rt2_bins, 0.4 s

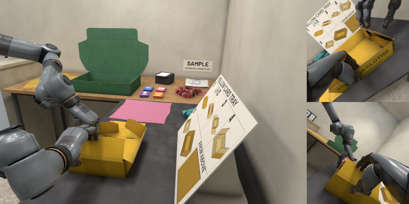R 549 -102 99, 13 63 -76, 18 74 65, 58, tips 17 9 124, 27 84 124, 6 84 124, -16 84 121. L 524 54 38, -5 0 -100, -96 27 5, 0, tips 17 -38 123, 24 -52 124, 6 -52 123, -13 -50 120. Base. Camera 721 -630 444, 7 93 -35, 100 -7 1

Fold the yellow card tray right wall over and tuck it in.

0 129 134 125 123 130 128 98 128 128 128 128 128 129 128 128 128 128 128 128 128 128 128 128 128 128 255 128 128 128 128 128 128 128 128 128 128 128 128 128 128 128
